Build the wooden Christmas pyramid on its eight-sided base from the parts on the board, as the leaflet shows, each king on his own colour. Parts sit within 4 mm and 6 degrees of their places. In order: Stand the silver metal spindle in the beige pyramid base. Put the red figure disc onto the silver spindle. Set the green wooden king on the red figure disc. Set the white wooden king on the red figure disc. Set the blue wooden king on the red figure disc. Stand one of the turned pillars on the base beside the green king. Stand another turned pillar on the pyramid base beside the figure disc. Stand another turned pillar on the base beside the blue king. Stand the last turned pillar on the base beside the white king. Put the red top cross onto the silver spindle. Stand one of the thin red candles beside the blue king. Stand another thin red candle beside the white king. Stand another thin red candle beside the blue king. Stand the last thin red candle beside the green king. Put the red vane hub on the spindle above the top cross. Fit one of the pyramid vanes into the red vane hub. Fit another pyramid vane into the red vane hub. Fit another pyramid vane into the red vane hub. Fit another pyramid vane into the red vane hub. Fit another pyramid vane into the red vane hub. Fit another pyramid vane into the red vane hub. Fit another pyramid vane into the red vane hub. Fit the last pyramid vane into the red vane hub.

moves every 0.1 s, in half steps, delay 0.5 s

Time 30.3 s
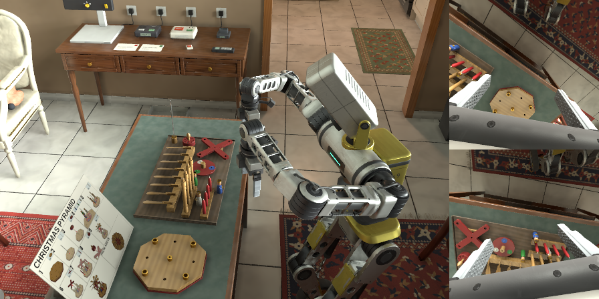C537 R520759616500600500527500404110e562729669 L516749529500600500527500404110e551711468

hold
L509498487e509492485
L521496470e522482463
L538492447e533482442
L551488427e542492423
L557486417e551500417
L560488414e558502419
L560488414e571494422
L560486414e579488428
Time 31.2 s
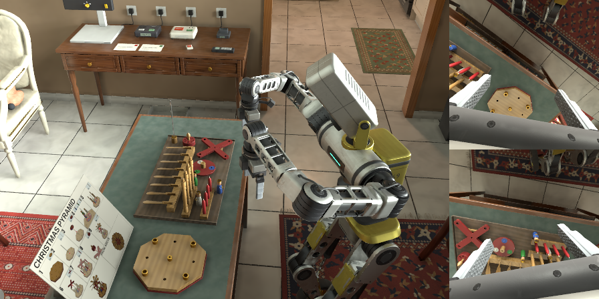C537 R520759616500600500527500404110e562729669 L519749526500600500526500404110e553709465

L560486414e580500432
L560486414e581514436
L560486414e583520444
L560486414e586522451
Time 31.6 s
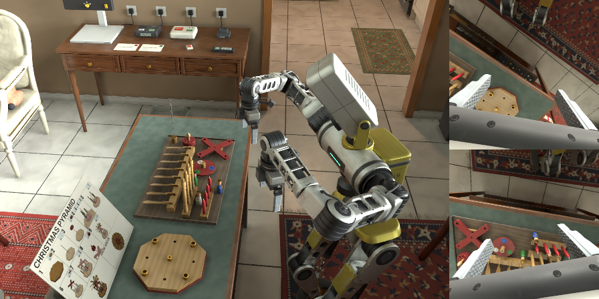C537 R520759616500600500527500404110e562729669 L532746507500600500526500404110e564708447

L551490425
L539492442
L523494467
L509498487
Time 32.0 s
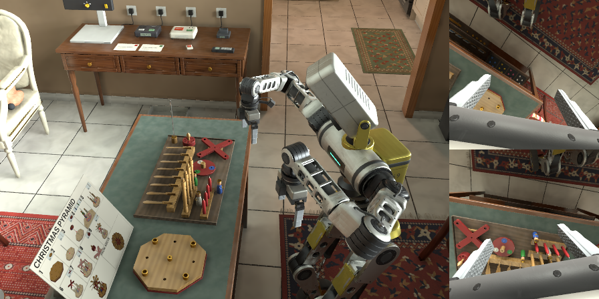C537 R520759616500600500527500404110e562729669 L544744490500600500527500404110e582709432

L501500498
hold
hold
B504500501
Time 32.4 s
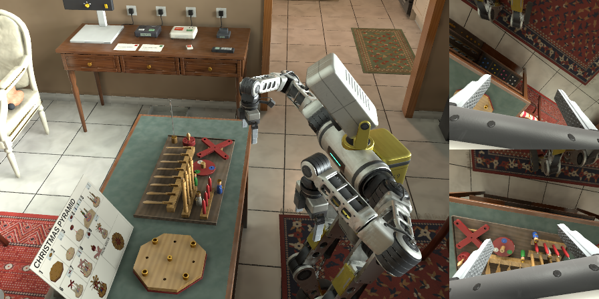C537 R520759616500600500527500404110e562729669 L555741473500600500527501404110e598713423

B516500502
B531500504
B545500506
B553500508
B556501508
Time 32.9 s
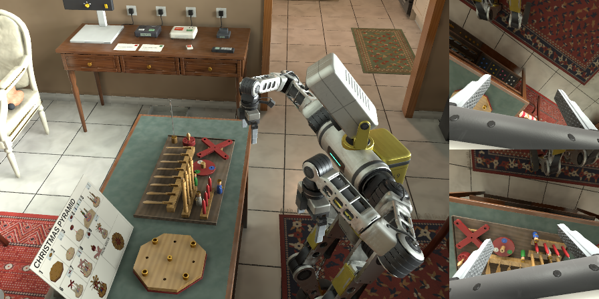C537 R520759616500600500527500404110e562729669 L556741473500600500526500404110e600714423

B554501508
B547500507
B536500505
B522500503
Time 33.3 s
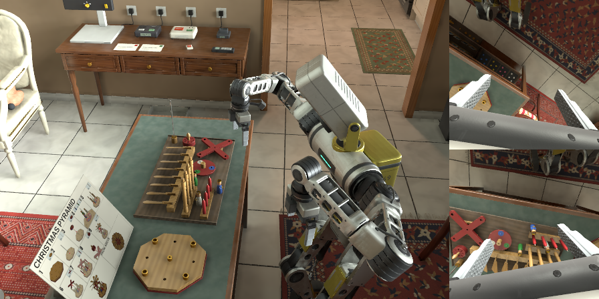C537 R508759611500600500528500404110e549729665 L545741469500600500528500404110e589714419

hold
hold
hold
hold
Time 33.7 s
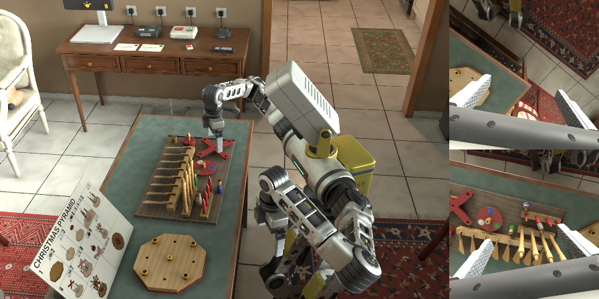C537 R483759602500600500530500405110e524729657 L524741460500600500530500405110e570714412

hold
hold
hold
R492508518499504504495
